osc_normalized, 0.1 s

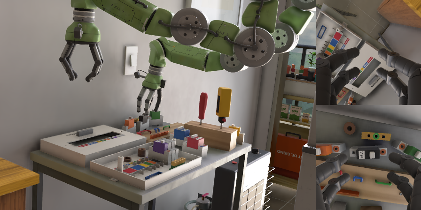R 639 -113 935, 14 2 -99, 20 -98 0, 64, tips 19 -40 146, 18 40 146, -18 40 147, -18 -40 146. L 495 403 1128, -1 0 -100, 83 56 -1, 29, tips 18 23 146, 18 -22 146, -18 -22 146, -18 22 146. Base. Camera -369 1241 1313, 57 -80 -21, -80 -59 8

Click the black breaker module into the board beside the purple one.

[0.002, -0.002, -0.044, 0.000, 0.000, 0.000, 0.16, 0.000, 0.031, 0.000, 0.000, -0.031, 0.000, 0.000, -0.031, 0.000, 0.000, 0.038, 0.000, 0.000, 0.000, 0.000, 0.000, 0.000, 0.000, 0.54, 0.000, 0.000, 0.000, 0.000, 0.000, 0.000, 0.000, 0.000, 0.000, 0.000, 0.000, 0.000, 0.000, 0.000, 0.000]
